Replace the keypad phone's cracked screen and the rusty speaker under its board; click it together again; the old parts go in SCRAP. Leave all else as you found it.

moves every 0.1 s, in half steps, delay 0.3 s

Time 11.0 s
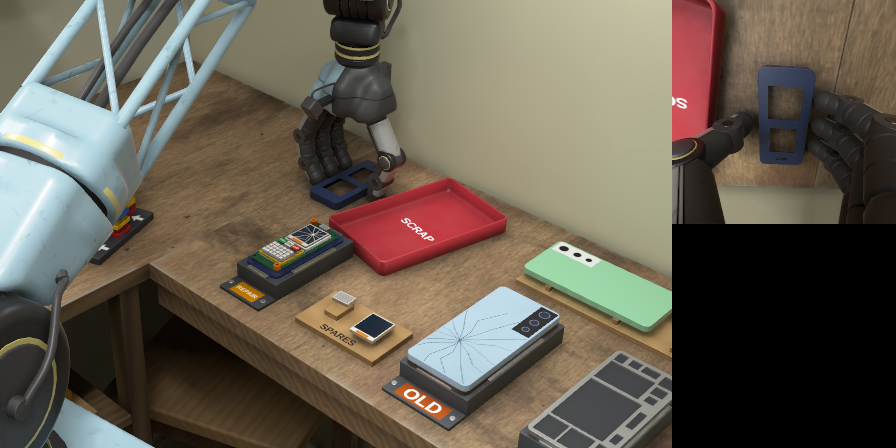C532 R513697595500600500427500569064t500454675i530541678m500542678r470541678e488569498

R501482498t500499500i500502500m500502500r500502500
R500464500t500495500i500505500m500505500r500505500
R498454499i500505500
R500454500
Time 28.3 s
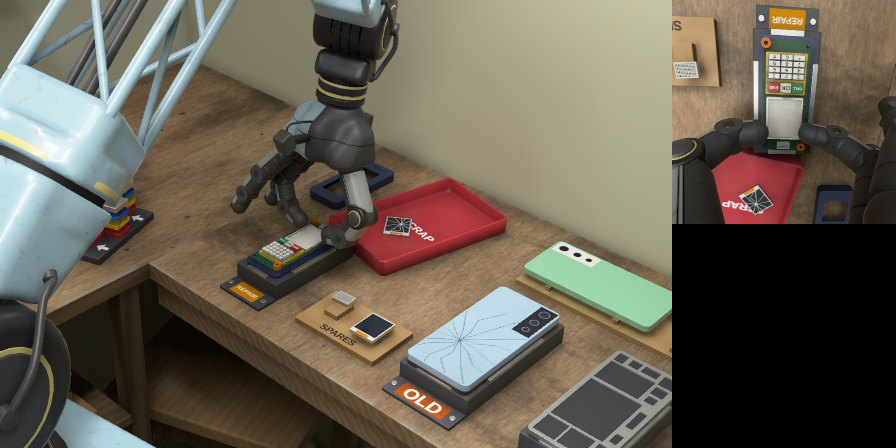C532 R501693551484598486428498569029t500472658i530604672m500525661r470603673e494546478

Ri500496502r500496501
hold
R501498498
hold
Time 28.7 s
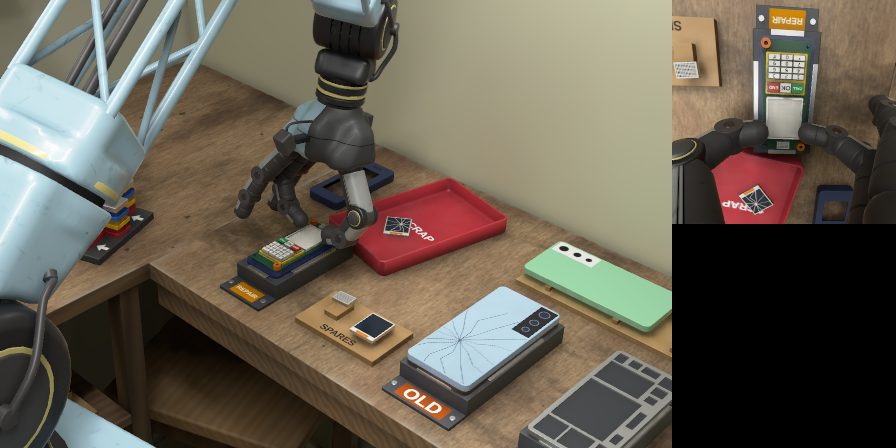C532 R501692551484598486428498569029t500472658i530597675m500525661r470597675e494545478

hold
R500498500
hold
hold
hold
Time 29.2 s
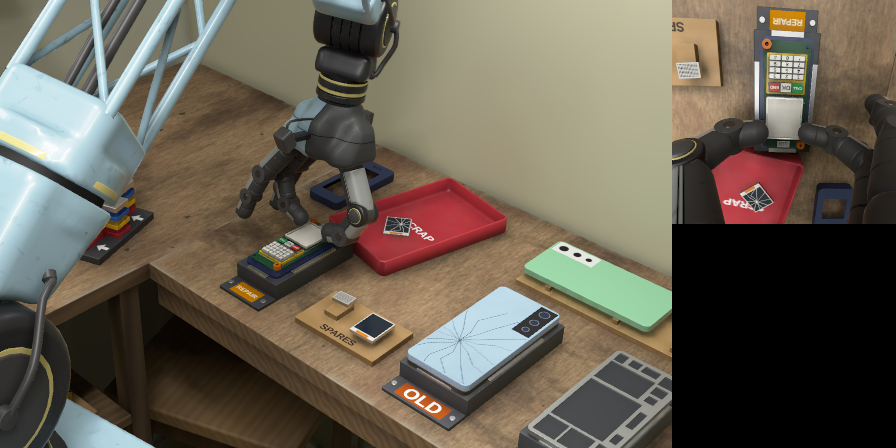C532 R501692550484598486428498569029t500472658i530595677m500525661r470594676e494545477

R500498500
hold
hold
hold
R500494500
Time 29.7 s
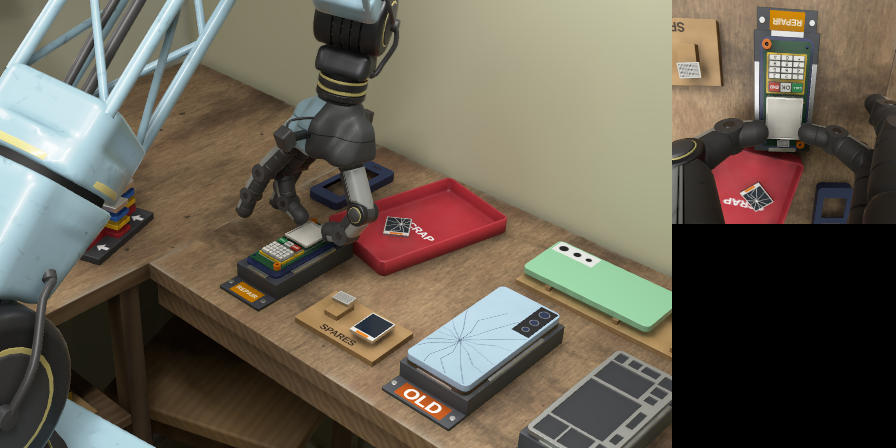C532 R501692551484598486428498569029t500472658i530595677m500525661r470594676e494545477

R501488498
R501484498
R500484500
hold
R500496500
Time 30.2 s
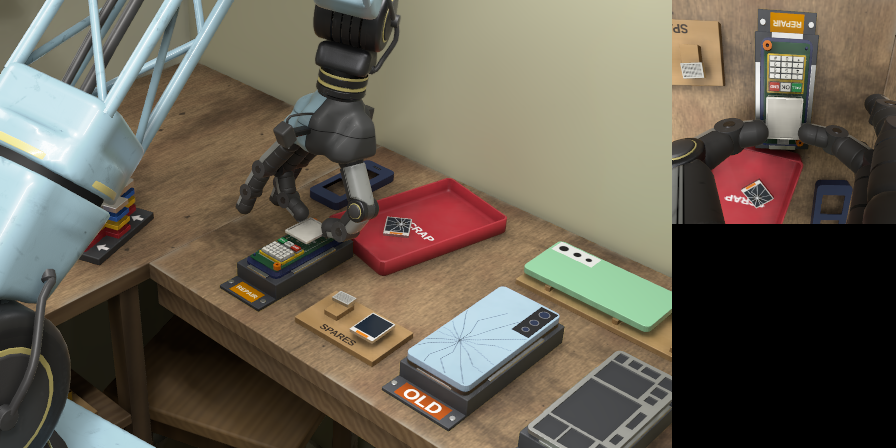C532 R501690550484598486428498569029t500472658i530595677m500525661r470594676e493544476

hold
hold
R496496526t500509495m500485492
R490492556t500507496m500487494
R483496584t500506497m500489495
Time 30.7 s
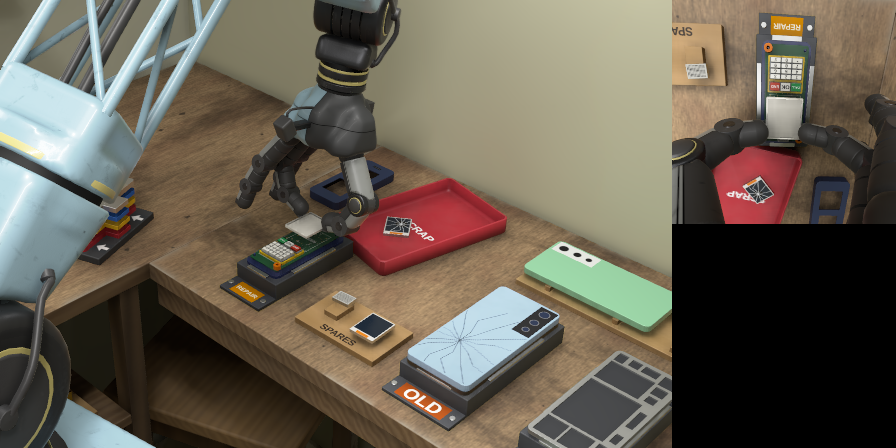C532 R501688550484598486428498569029t500472658i530595677m500525661r470594676e493543476

R480500598m500490495
R480502604t500505498m500491496
R478508601502500501500m500492496
R485534580t500504498m500493497
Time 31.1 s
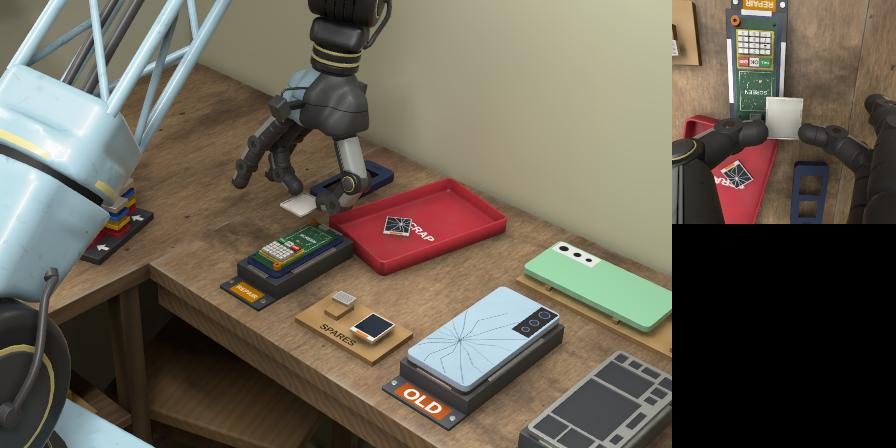C532 R498687566484598486428498569030t500472658i530595677m500525661r470594676e491551484

R491562555
R496568526r500501500
R499556508i500501499m500494497r500502500
R499532497i500502499r500501500
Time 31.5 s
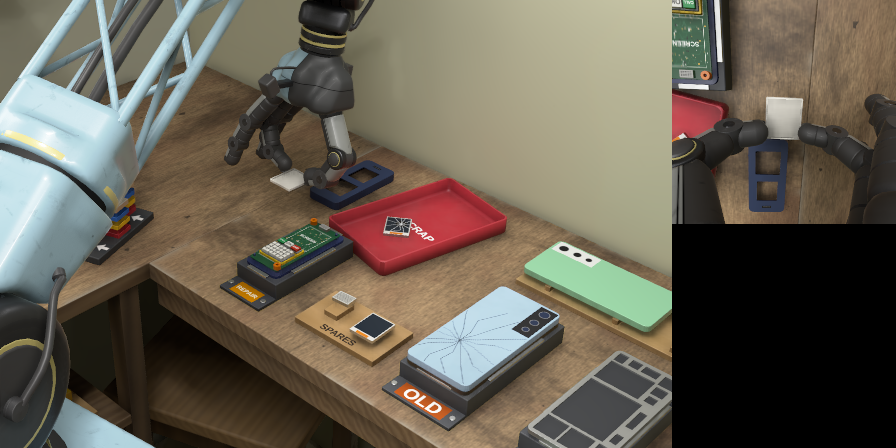C532 R494692583484598486428498569030t500472658i530595677m500525661r470594676e489562494

Rr500498501
Rt500503498i500503499r500497502
R496516499i500502499r500497502
Ri500502499
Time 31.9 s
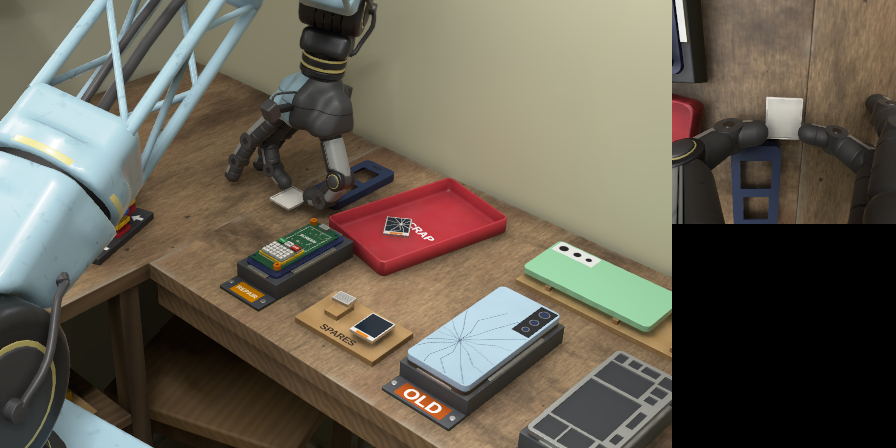C532 R494700585482598490428494569030t500472658i530596676m500525661r470601673e491569497

Rr500496502
Rt500503499m500496498r500497502
R497512497t500501500m500499500r500499501
Rt500499500i500499500m500501500r500499500
R497512497491500496500r500498501
Rt500498500m500502500
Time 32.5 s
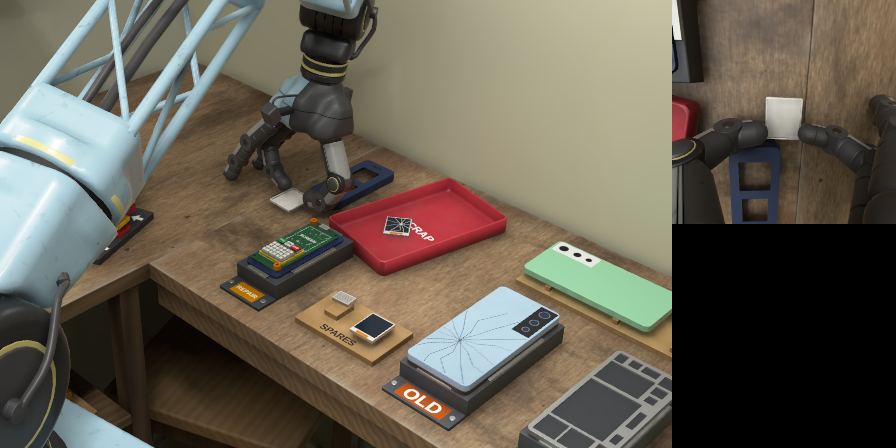C532 R494700585482598491428493569030t500471658i530598675m500524661r470604671e491569497

Rt500498500m500502500r500497502
Rt500496500m500504500
Rt500496500i500509495m500505500r500501500
Rt500497500i500515492r500510494
Rt500499500i500516490
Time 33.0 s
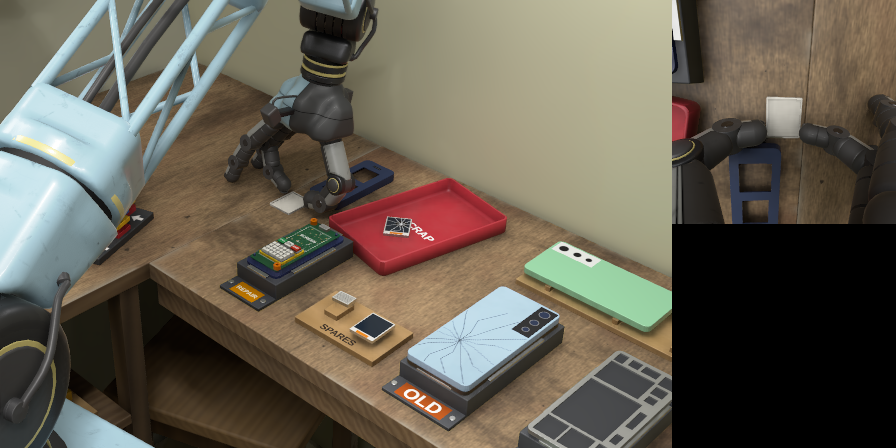C532 R494701585482598490428494569033t500470658i530597675m500526661r470607669e491569497

Ri500515490r500512491
Ri500513490m500500499r500511490
Ri500509493r500510490
R501500498i500507495r500504496
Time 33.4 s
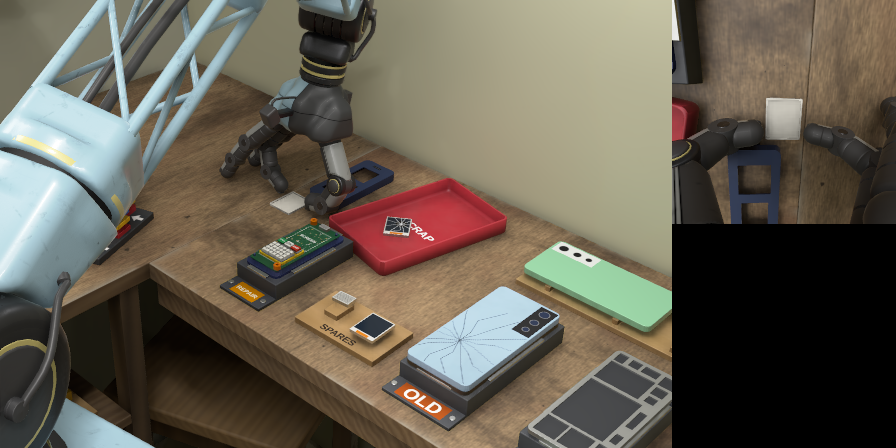C532 R494702585483598488428495569040t500467657i530611667m500531661r470618663e490570498

R499496497
R499486497
R500478500r500502498
R500482500
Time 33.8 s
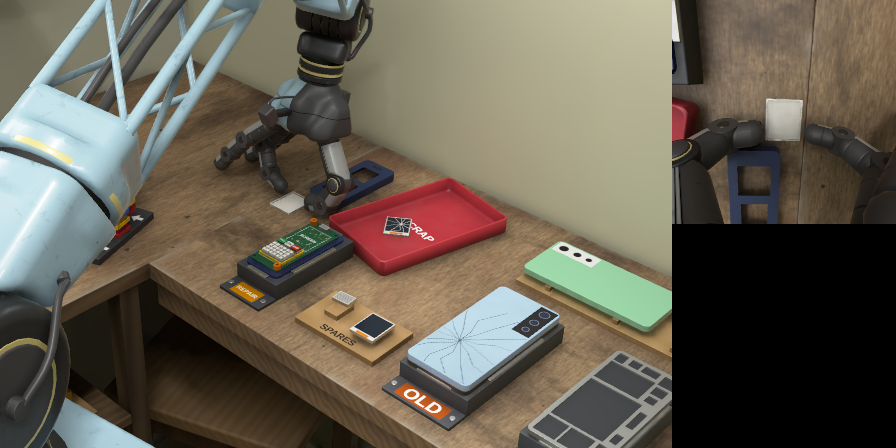C532 R494702585484598487428497569040t500467658i530624658m500530660r470624658e489571498

hold
hold
hold
R502474501t500501500m500499500
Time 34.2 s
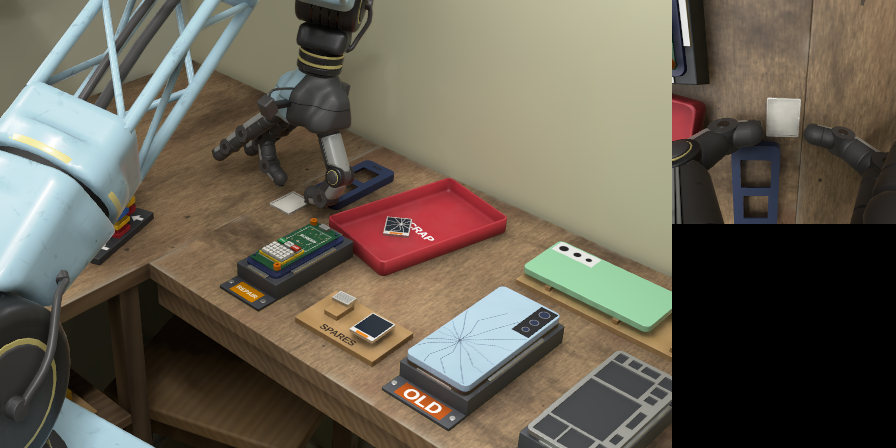C532 R493698585484598487428497569040t500467658i530625657m500530660r470623658e489569498

R500448494e488466487
R499438465
R497450434
R497470412
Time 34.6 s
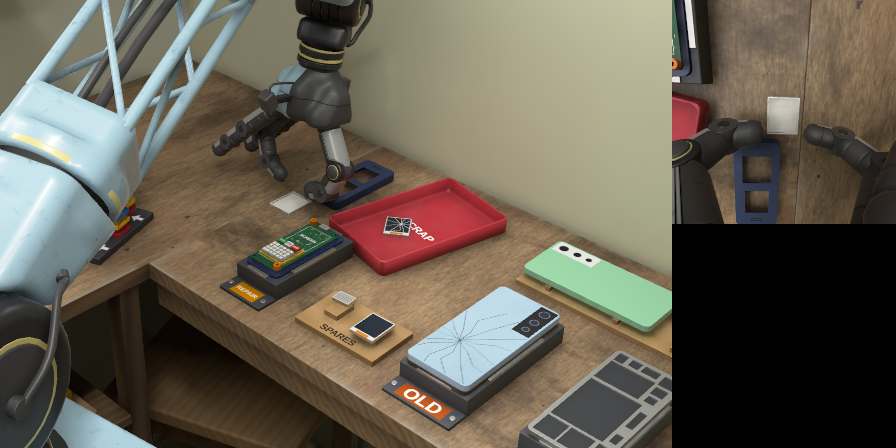C532 R494693585484598487428497569039t500467658i530625657m500530660r470623659e488565496

R497490402
R496500399498500499500
R496500397
R496502399
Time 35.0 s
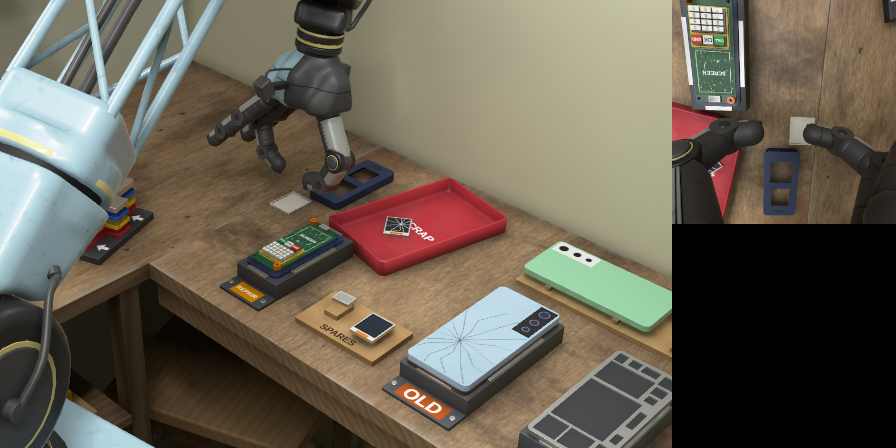C532 R493686568484598487428497569039t500468658i530625657m500530660r470623659e488550485

R497510406
R498522435
R499530465
R500526489
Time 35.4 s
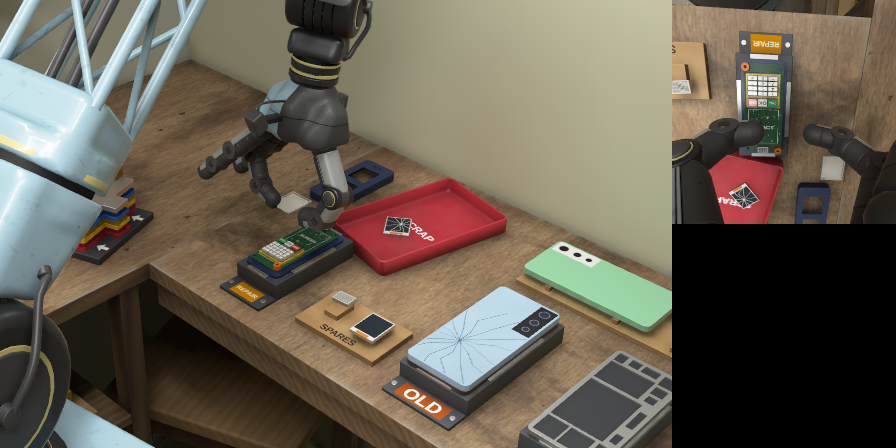C532 R493687546484598487428498569039t500468658i530625657m500530660r470623659e489539474

R501516498
R500508500
R500506500
R500504500
